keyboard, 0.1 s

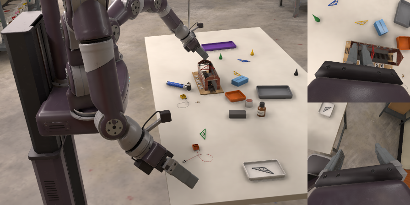R 27 600 706, 67 74 5, 42 -32 -85, 94. L 213 742 1780, 64 76 5, 8 0 -100, 15. Base. Camera 1660, -3 49 87, 100 6 0

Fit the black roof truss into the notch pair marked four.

L> f6
